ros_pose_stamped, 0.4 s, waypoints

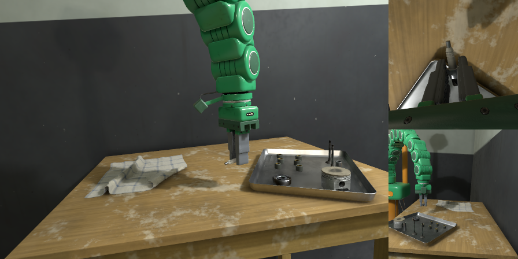R 568 500 823, -1 0 -100, -28 96 1, 17. Camera 415 1 985, 10 98 -16, 99 -12 -8
pose: {position: {x: 0.5680, y: 0.4996, z: 0.8230}, orientation: {x: 0.143, y: -0.990, z: -0.002, w: 0.006}}
gripper: {position: 0.0172}

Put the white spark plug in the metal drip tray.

pose: {position: {x: 0.6505, y: 0.5289, z: 0.8198}, orientation: {x: 0.314, y: -0.949, z: -0.001, w: 0.001}}
gripper: {position: 0.0003}
